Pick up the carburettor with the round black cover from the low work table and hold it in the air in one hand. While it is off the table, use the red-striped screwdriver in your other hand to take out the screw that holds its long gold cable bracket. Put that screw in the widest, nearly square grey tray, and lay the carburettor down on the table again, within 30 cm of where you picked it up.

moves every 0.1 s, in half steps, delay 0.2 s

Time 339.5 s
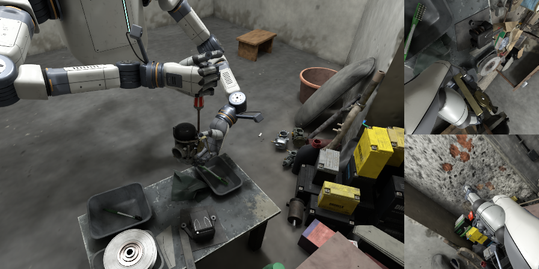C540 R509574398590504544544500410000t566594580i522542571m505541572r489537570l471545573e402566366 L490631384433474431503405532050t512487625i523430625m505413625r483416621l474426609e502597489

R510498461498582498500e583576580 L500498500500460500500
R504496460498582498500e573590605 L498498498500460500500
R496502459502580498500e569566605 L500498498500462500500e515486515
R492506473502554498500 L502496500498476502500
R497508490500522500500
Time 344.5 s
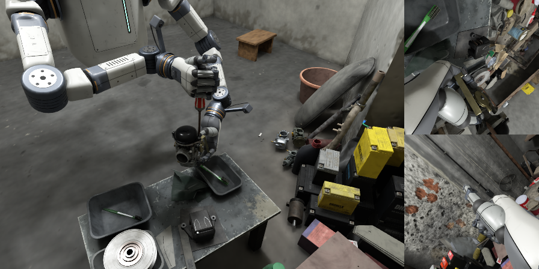C540 R512574388599504488488499401000t566594580i522542571m505541571r489537569l471545573e418580381 L491631384455476414493405530050t512487624i523430625m505413625r483416621l474426609e502596497

R496504482500538500500 L502494498498484502500
R499508494
hold
L498498500
hold
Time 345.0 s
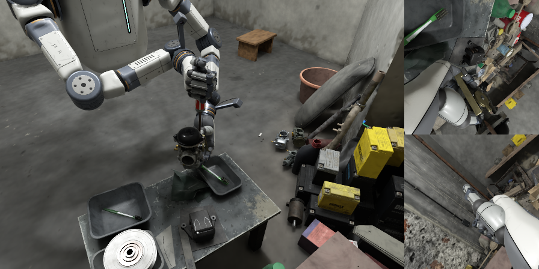C540 R511574382590505456456499410000t567594580i522542571m505541571r489537569l471545573e425584390 L492631384469476408489405529050t512487624i523430625m505413625r483416621l474426609e503595498

hold
L500496500500498500500
hold
R500502498
R500506498
R500508498
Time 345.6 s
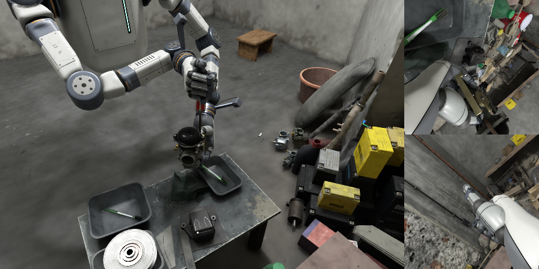C540 R511575382590505456456499410000t566594580i522542571m505541571r489537569l471545573e425585390 L492631384469476408489405529050t512487624i523430625m505413625r483416621l474426609e502595498

R500506500
R500506500
R500506502500498500500
R501506508500484500500 L500498498500508500500e515492493
R503504516500470500500 L500496498498516500500e513496491
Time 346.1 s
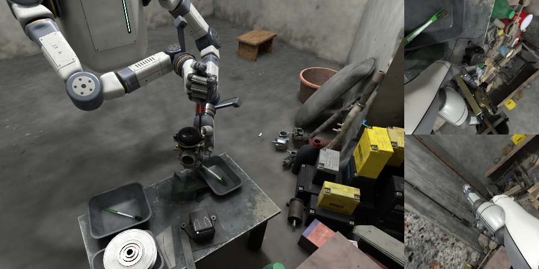C540 R511576381590505456456499410000t567594580i522542571m505541571r489537569l471545573e424585391 L492631384469476408489405528050t512487624i523430625m505413625r483416621l474426609e502595498

R502502518500462500500 L502496498498520500500
R504502520500456500500 L500496500500520502500
R501502528502442500500r500501496e435480444 L500496500500528502500
R497502538502428500500e420466433 L500496498500536500500
R488502541500420500500e412454432 L500496498500538500500
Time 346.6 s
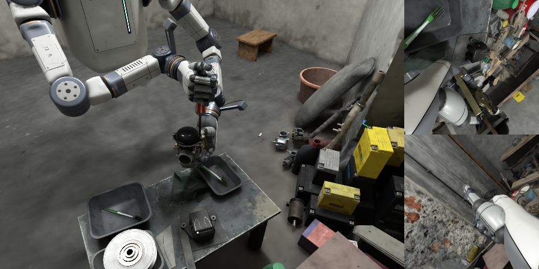C540 R513577387599505486486499401000t567594580i522542571m505541571r489537569l471545573e412584380 L491631384455476414494405530050t512487624i523430625m505413625r483416621l474426609e503595496

R482502541500416500500e415446440 L500496500500538500500
R479500536502418500500e428442451 L500494500500538502500
R473500532502420500500e445446465 L498496500500538502500
R472502526502430500500e461482488 L498496500500534500500
R474504520502438504500 L498498500500530500500
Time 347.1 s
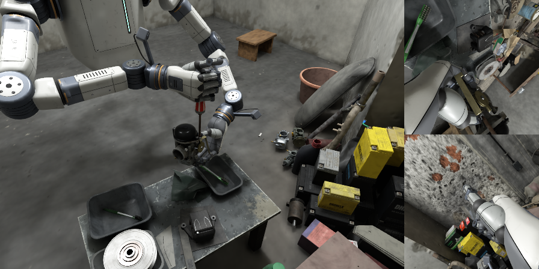C540 R509576399587504550550499413000t567594580i522542571m505541571r489537569l471545573e396573368 L490631385430476433503405531050t512487624i523430625m505413625r483416621l474426609e506595487

R474508516499444506500 L500498500500526500500
R473508512500444504500 L500498500502526500500
R467506509502438502500 L500496500502530500500
R465504505502434502500 L500494500500532502500
R462502501502428502500 L502494500500534502500
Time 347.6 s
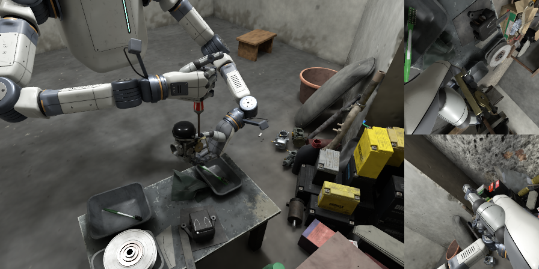C540 R500577406540506592592499460000t567594580i522542570m505541571r489537569l471545573e393581372 L489631386412476458512405528050t512487624i523430625m505413625r483415621l474426609e509592470

R462498499502432502500 L502494500500532502500
R476492498502458502500 L500494500500520500500r508507499l494502500
R492488499 L500496500500506500500
R498484500 L502498502
R506484501500512502500 L504502502502494500500
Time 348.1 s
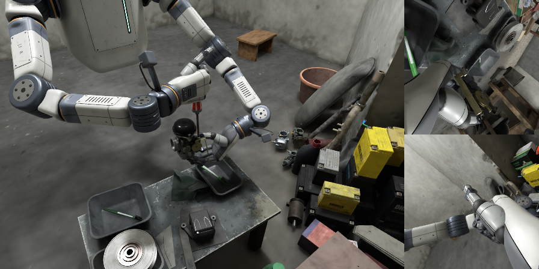C540 R490576407490505599599499510000t567594580i522542570m505541571r489537569l471545573e407577373 L489630387405476481519405525050t512487624i523430625m505413625r483415621l474426609e508588455

R524490502500542502500e447508489 L504504502502480500500
R536498501500566502500e422514491 L502502500502468500500
R534498497500572500500e426506491 L500498500500464502500
R533498495500570500500e443486485 L500498500500466502500
R529498493500562500500e466462475 L500498500500470502500
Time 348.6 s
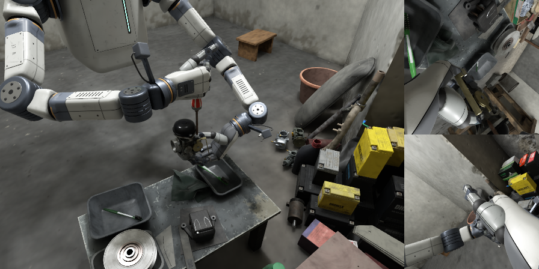C540 R495574407515505599599500485000t567594580i522542570m505541571r489537569l471545573e397579372 L489631386408476469516405527050t512487624i523430625m506413625r483415621l474426609e509591464

R525494490500554498500 L500496500500474500500
R521494488500550498500e516408459 L500498500502478500500
R520496484500552498500e535416471 L500500500502478502500
R522500474500564500500e545462492 L500498498500470502500
R525500470500574500500e559508511 L500498500500464500500
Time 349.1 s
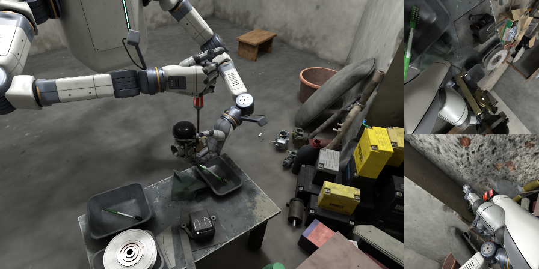C540 R505573403568504573573500432000t567594580i522542570m505541571r489537569l471545573e393562363 L490631385421476444507405530050t512487624i523430625m506413625r483415621l474426609e507595482

R523504466500580502500e576532527 L500498500500462500500
R519504464498582502500e589542540 L500498500500462500500
R512500461498582500500e587558558 L500498498500462500500
R507498463500578498500e575578577 L500498498500462500500
R501498468500564498500e555574577 L500496498498470502500
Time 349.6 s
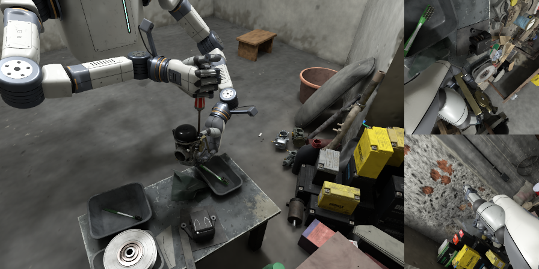C540 R512574392599505513513499401000t567594580i522542570m505541571r489537569l471545573e412570371 L491631384445476420497405531050t512487624i523430625m506413625r483415621l474426609e503596494

R496502476500552500500e540556568 L500498500498478502500
R496500478500544500500e535540561 L502502500502480500500
R498500482502538500500 L502498498500482500500e526480496
R497506490502522500500 L500494498
R498508498
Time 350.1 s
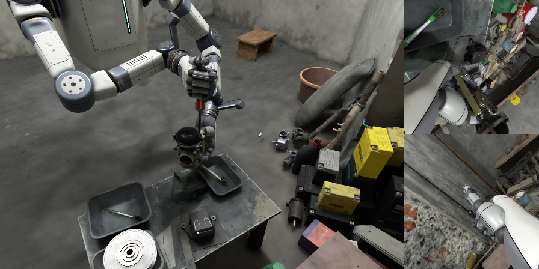C540 R511574383592505462462499408000t567594580i522542570m505541571r489537569l471545573e424583388 L492631384466477409489405528050t512487624i523430625m506413625r483415621l474426609e506593497

L500496500
hold
hold
hold
hold
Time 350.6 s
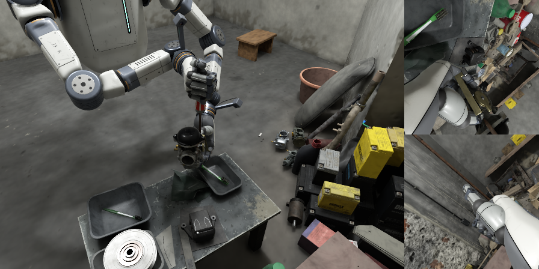C540 R511575382590505456456499410000t567594580i522542570m505541571r489537569l471545573e425584390 L492631384468476408489405529050t512487624i523430625m506413625r483415621l474426609e506592497

hold
hold
L498496498500498500500
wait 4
R500502498
R500504498
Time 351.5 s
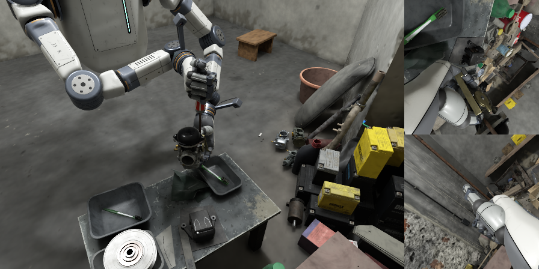C540 R511575382590505456456499410000t567594580i522542570m505541571r489537569l471545573e425584389 L492631384469476408489405529050t512487624i523430625m506413625r483415621l474426609e506592497

R500506498
R500506500
R500508500
R500506502500498500500 L500500500
R501506510500482500500 L500500500500508500500e490508501
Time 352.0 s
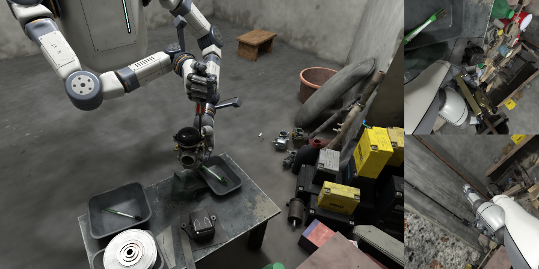C540 R511576381590505456456499410000t567594580i522542570m505541571r489537569l471545573e425584390 L492631384469476408488405529050t512487624i523430625m506413625r483415621l474426609e504593497

R504504518500466500500e458516480 L500496500500518500500e478516502
R504502520500460500500e448516475 L498494500498522502500
R504500522500452500500e445500463 L500494498498524502500
R499502530500438500500e429482441 L500494498500530500500
R495502538500424500500e416464432 L500494498500536500500
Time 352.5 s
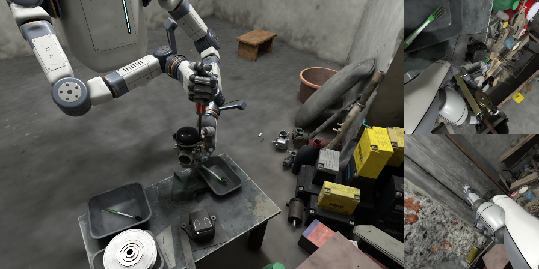C540 R512577387599505484484499401000t567594580i522542570m505541571r489537569l471545573e414586384 L491631384456476414494405530050t512487624i523430625m506413625r483415621l474426609e501596497

R488502541500418500500e414448430 L500496500500540500500
R482502539500418500500e423438439 L500494500500538502500l492502500
R477502534502420500500e436434450 L500496500500538502500
R473500530502422500500e453450470 L500496500500538500500
R472502524502432500500e462494495 L498496500500532500500
